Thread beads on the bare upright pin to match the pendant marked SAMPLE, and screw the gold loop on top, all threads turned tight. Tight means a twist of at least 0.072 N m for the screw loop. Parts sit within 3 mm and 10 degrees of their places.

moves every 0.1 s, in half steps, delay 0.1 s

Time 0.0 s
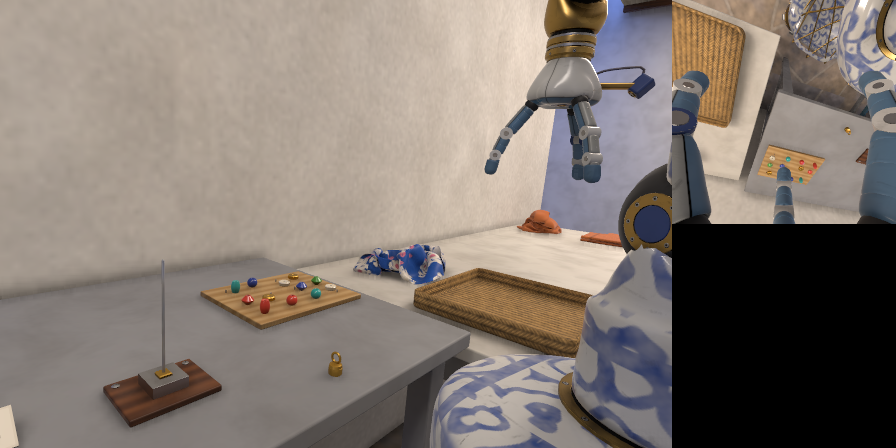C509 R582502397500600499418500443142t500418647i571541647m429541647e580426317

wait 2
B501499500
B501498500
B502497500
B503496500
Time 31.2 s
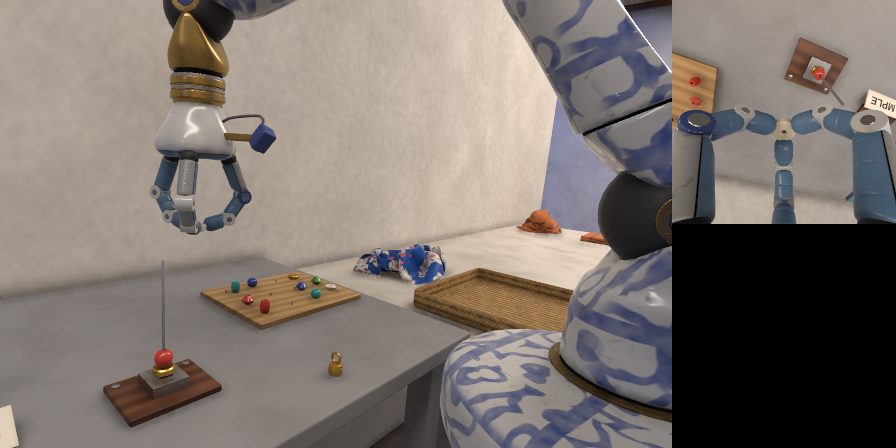C509 R461527364500600500418500443017t500483631i515508631m486508631e539439360

R486506450m509494494
R492508473
hold
R500500497
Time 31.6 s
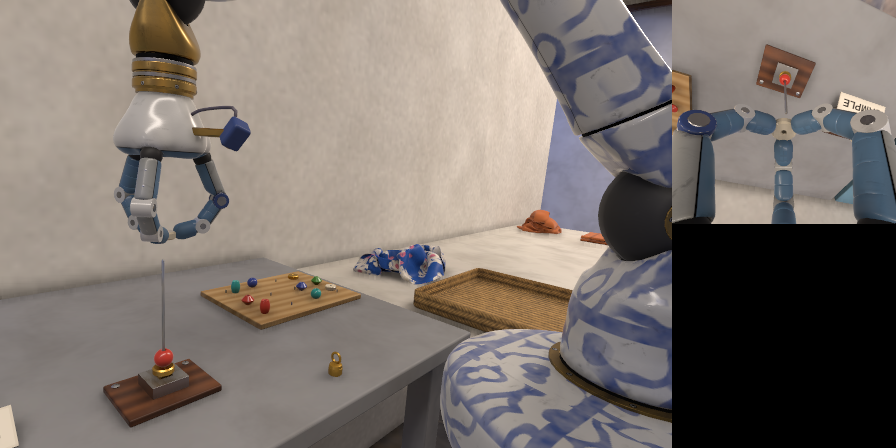C509 R459528357500600500418500443017t500483631i514508631m485508631e537440357

hold
hold
R500516500
R500530500
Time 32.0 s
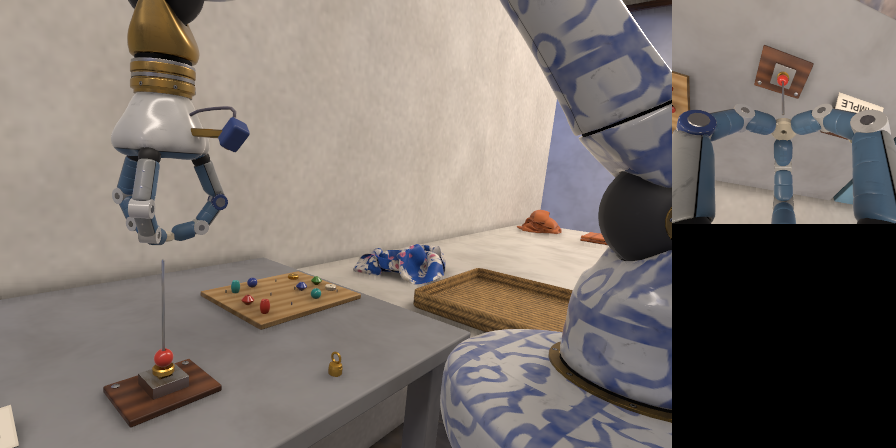C509 R459529357500600500418500443017t500483631i514508631m485508631e537440358

R500528500
R500520500e493504495
R501526502e491506495
R501540502
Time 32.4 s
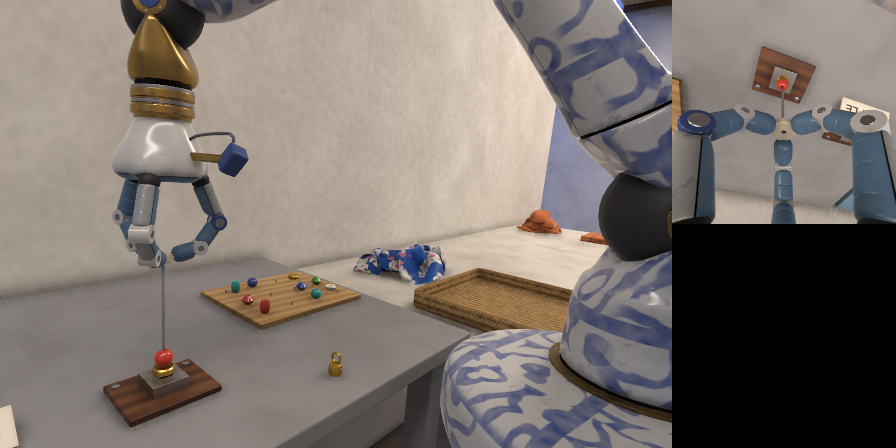C509 R459535357500600500418500443017t500483631i514508631m485507631e535441357

R498558501
R498568501
R500562500
R500548500
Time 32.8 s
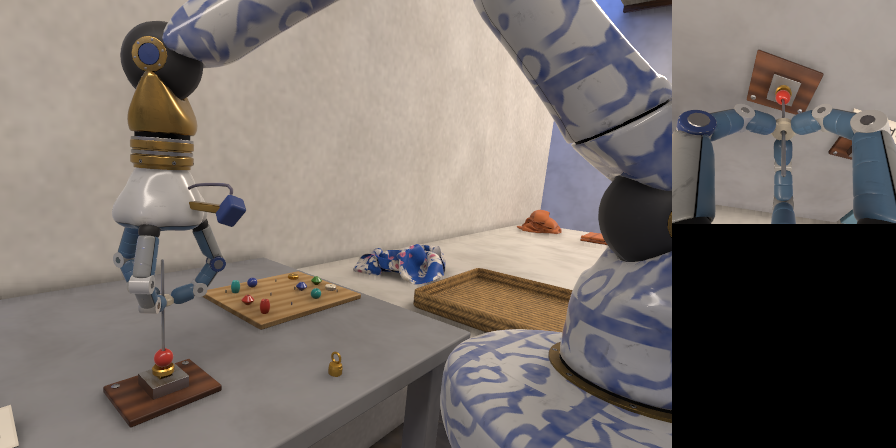C509 R459549357500600500418500443017t500483631i514508631m485507631e530445358

R500526500
hold
hold
hold
Rt500505497i493495495m507496495
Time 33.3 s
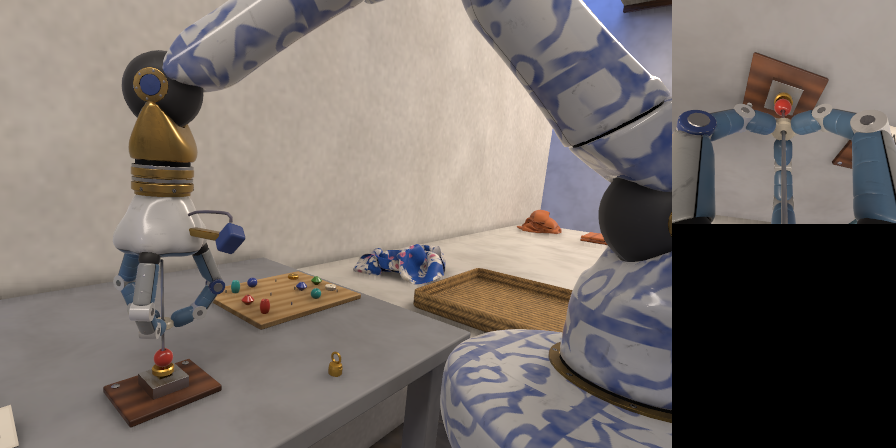C509 R459552357500600500418500443017t500483631i514508631m485507631e529446358

Rt500502499i498498499m503498499
Rt500499500i500501500m499500500
Rt500499500i501501500m499501500
Rt500498500i501501500m498501500
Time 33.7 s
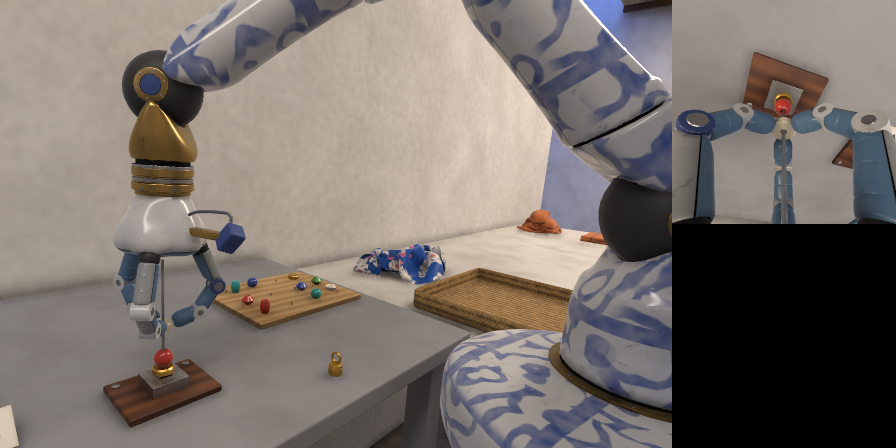C509 R459552357500600500418500443021t500481631i516509631m484508632e529446358

R500494500t500498499i502501499
R500470500
R502442499t500499500i502501500m499501500
R503416500500502500500t500499501i501501501m498502500
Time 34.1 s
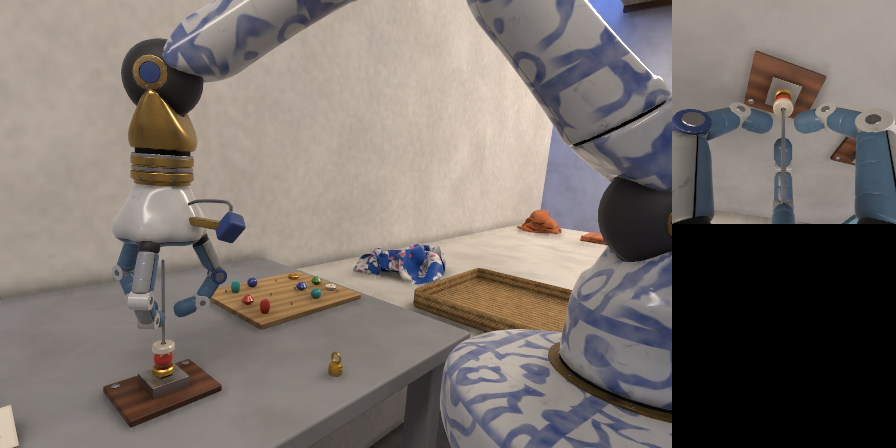C509 R459543357500600500418500443024t500479631i518510631m483509632e531444358

R502404509t500499502i501501502
R501418540499506498500m499501501
R503446574499510498500t500499501i501501501
R503482597500510500500
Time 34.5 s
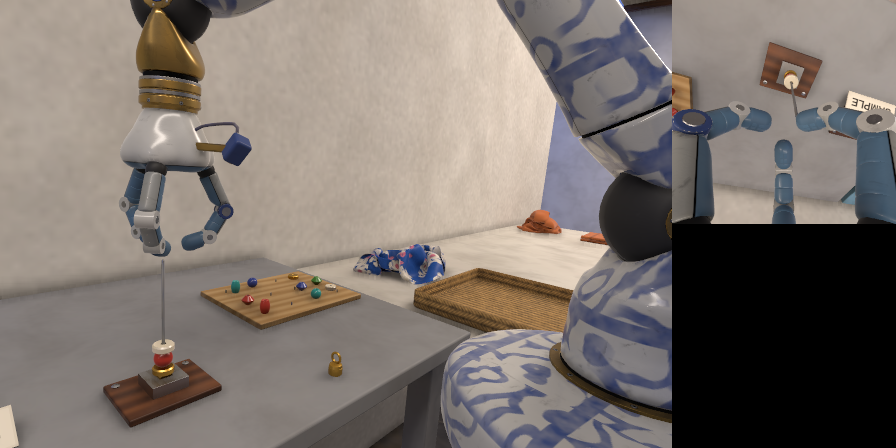C509 R459529365500600500415500447027t500478632i518510632m481510632e537440360

R503508607502510499500
R502526608502510499500
R502538606500510500500
R502544603500510500500m500501500
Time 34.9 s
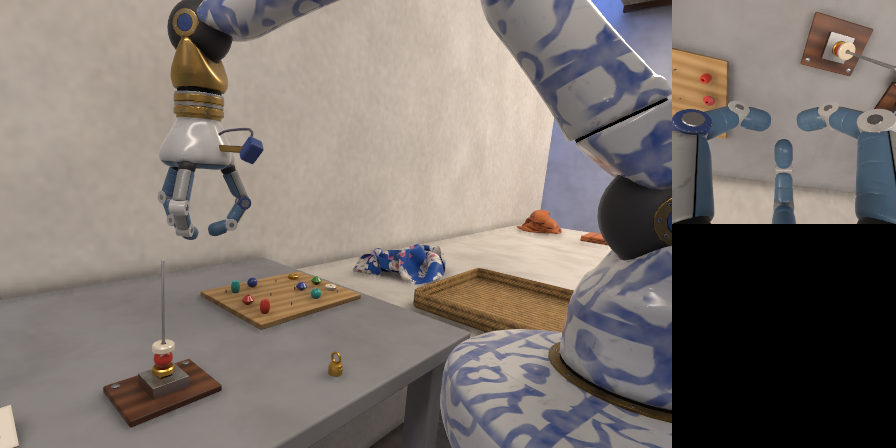C509 R460535391500600499411500454028t500478633i519511633m481510633e535444369

R504544602501510502500
R504544602501510502500
R504544602501510502500
R504546602501510502500
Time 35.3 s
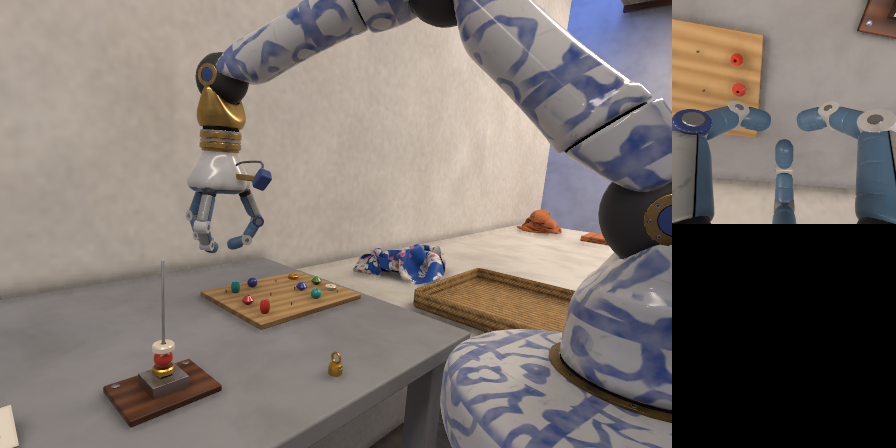C509 R461545413500600499408500461028t500478633i519511633m481511633e531452379

R503546600503510500500
R502548593503510500500
R502552580501508502500
R501550553501506502500
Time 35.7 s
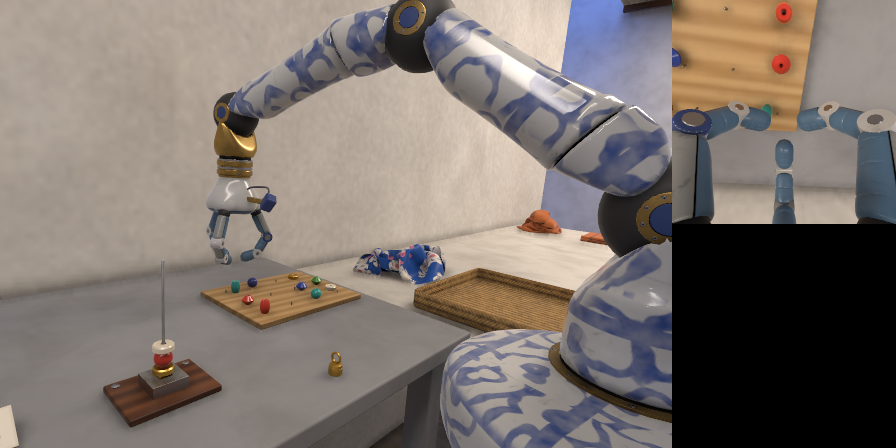C509 R462554431500600500406500466028t500478633i519511633m481511633e527464390

R501542524
R499524506501502502500
hold
R500498500500500500500
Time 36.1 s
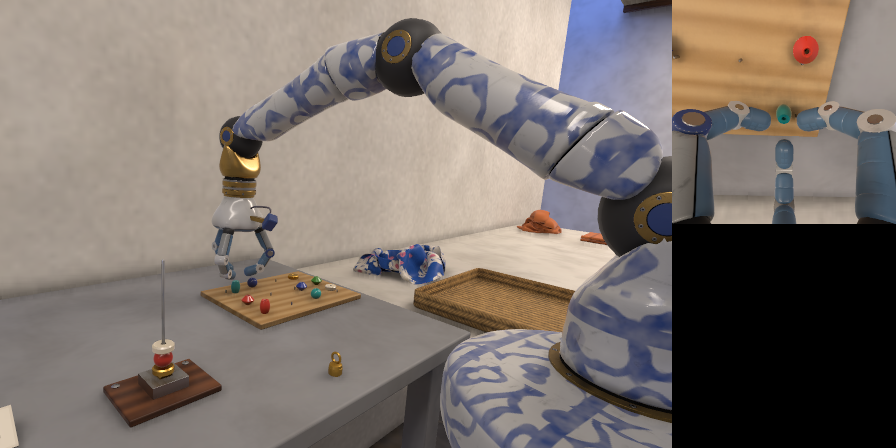C509 R462560434500600500405500468028t500478633i519511633m481511633e526468392

hold
hold
R500514497
R500528497
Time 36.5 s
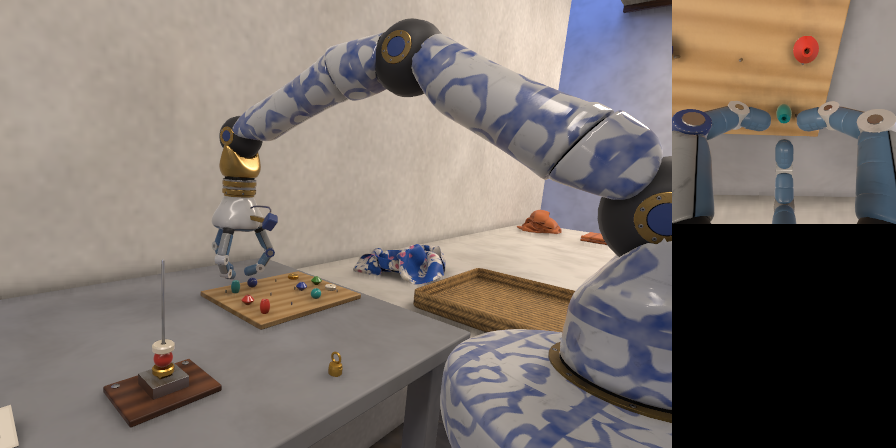C509 R462561434500600500405500468028t500478633i519511633m481511633e525468393

R500532500
R500526500
R500518500
R500510500
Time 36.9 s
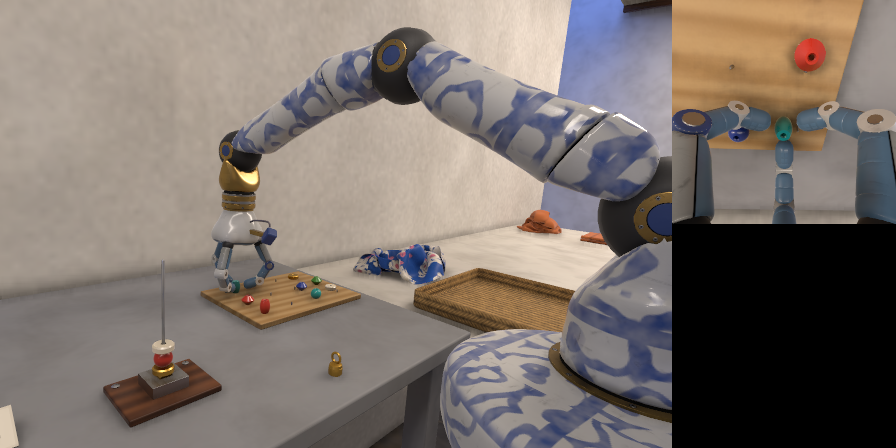C509 R462567434500600500405500468028t500478633i519511633m481511633e524471393

hold
R500502500
R500500500
hold
Rt500503500i498499500m502498500
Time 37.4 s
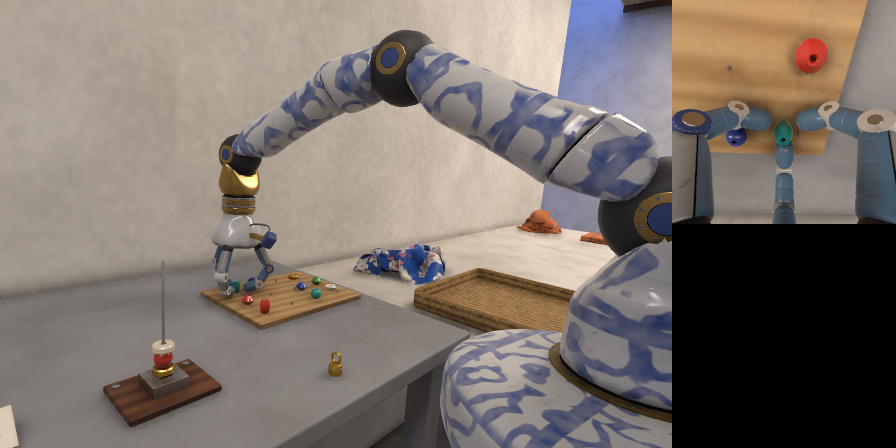C509 R462568434500600500405500468028t500478633i519511633m481511633e524471393

Rt500505500i496498500m504497500
Rt500505500m504497500
Rt500504500i496497500m505497500
Rt500504500i496497500m505497500
Ri496497500m505497500
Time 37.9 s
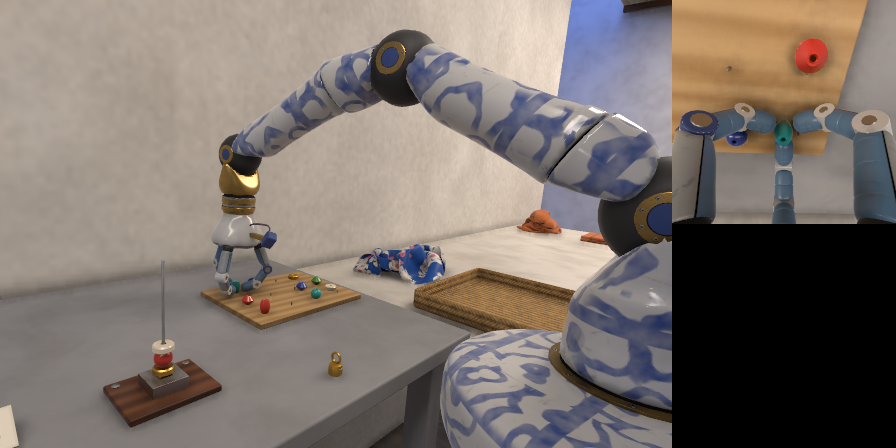C509 R462568434500600500405500468017t500484633i515508633m486508633e524471393

Rt500501500i495498500m501500500
Rt500501499i497499498m503499498
Rt500503497i495498495m506497495
hold
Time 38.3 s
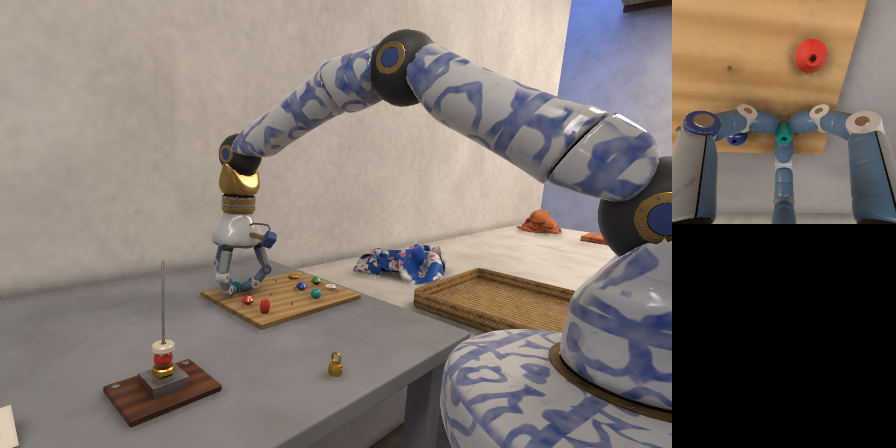C509 R462568434500600500405500468014t500485633i513507633m487507633e524471393

R500498500i496498497
R500484500m505497497
R502466499
R501442494500496500500t500502499
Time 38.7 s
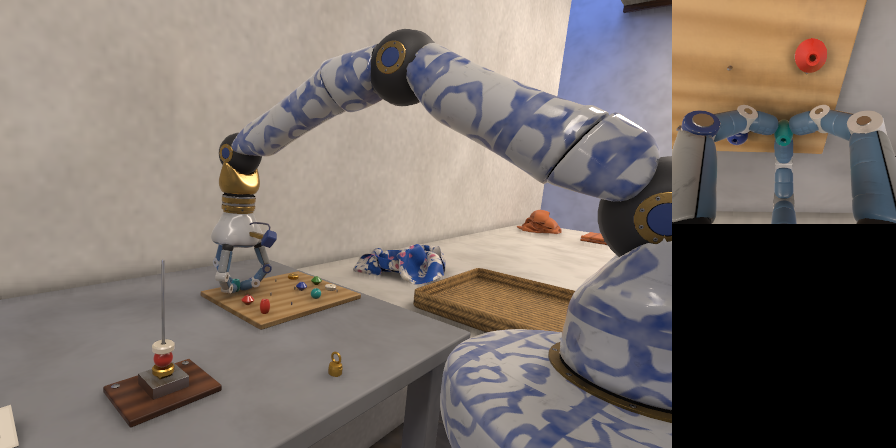C509 R462566434500600500405500468013t500485632i513507632m488507632e525469393

R501424482500494500500
R500426454500492500500
R498438427500490500500t500503498i495497497
R497450413499490498500m506497496
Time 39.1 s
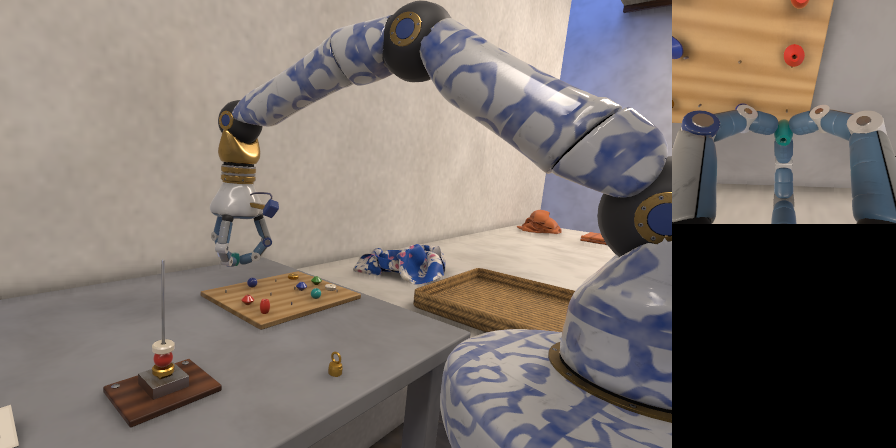C509 R461549425499600500407499462013t500485632i513507632m488507632e529459386

R497456406499490498500t500504497i494496496m507496495
R497458403499490498500t500504498
R499458402499490498500
R498458404499492498500m506496496
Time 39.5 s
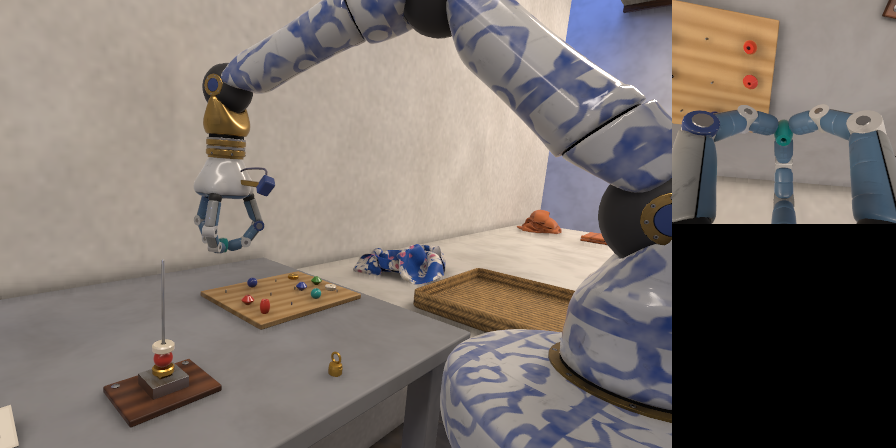C509 R461541406500600500410500456012t500485632i513506632m488506632e533449376

R497458403499492498500
R497460403499490498500
R497462403500490500500
R497468403500490500500
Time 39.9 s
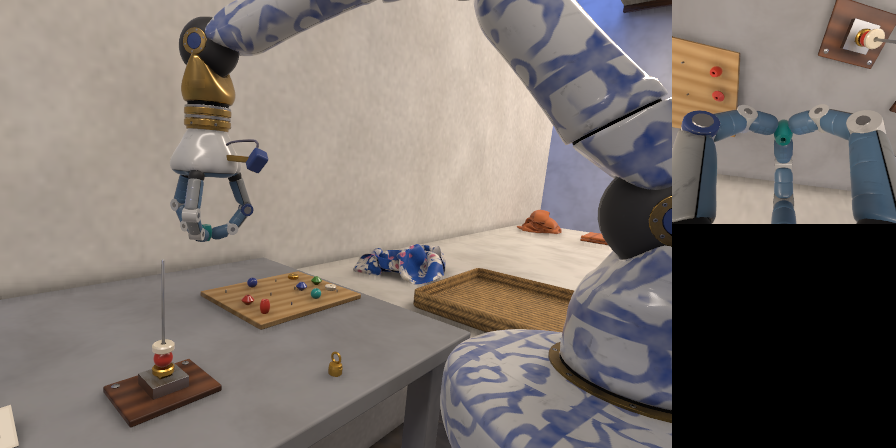C509 R460532385500600500413500450012t500485632i513506632m488506632e536442366

R499474402499490498500
R498484404499492498500
R497492413499492498500
R497502438
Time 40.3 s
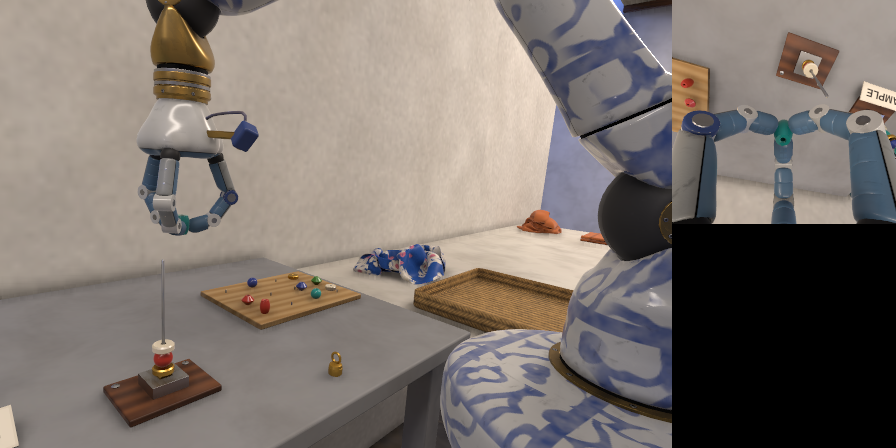C509 R459527362500600501417501444012t500485632i513506632m488506632e537440359

R500510464
R500508484498500501500
hold
R500500500
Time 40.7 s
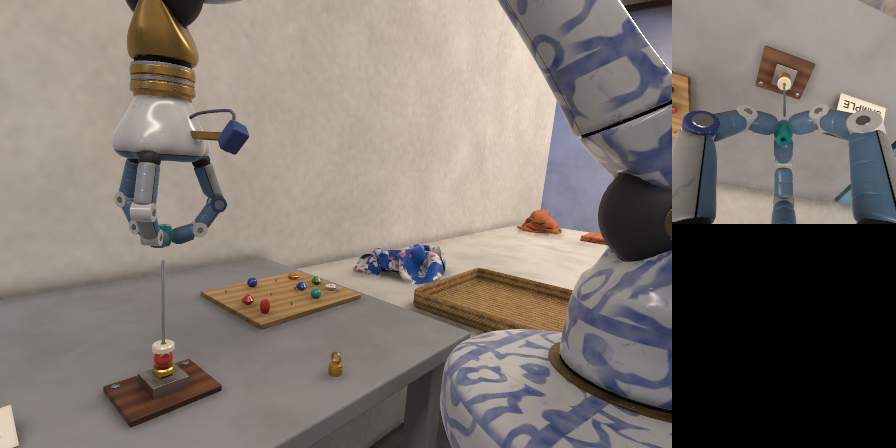C509 R459529357500600500418500443012t500485632i513506632m488506632e537440357

hold
R500502500
R500510500
R498518501
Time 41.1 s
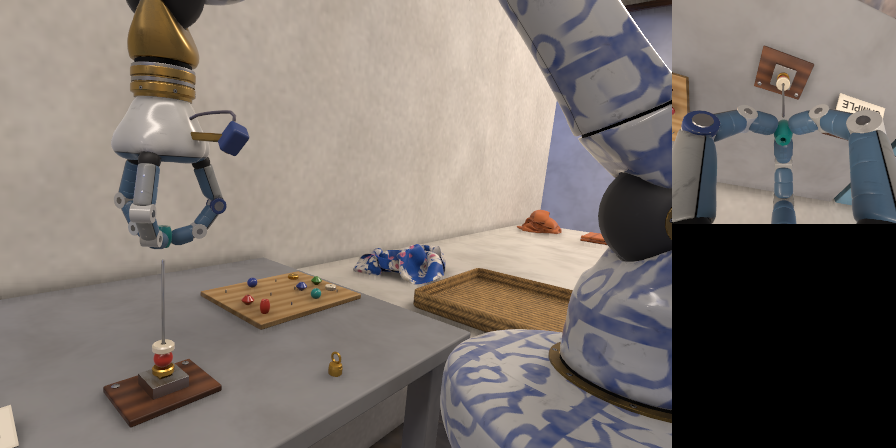C509 R459530357500600500418500443012t500485632i513506632m488506632e537440358

R498518501
R500518500
R500528500e491506495
R500542500
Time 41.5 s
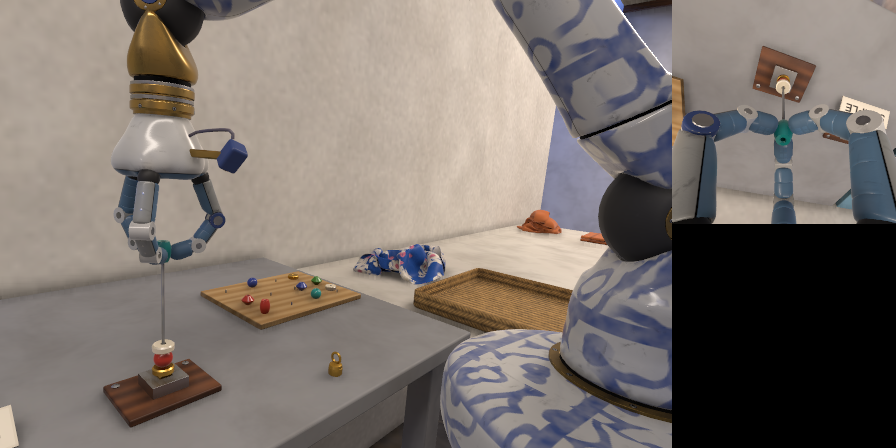C509 R459535357500600500418500443012t500485632i513506632m488506632e535441357

R500560500
R500570503
R501566502
R500550500
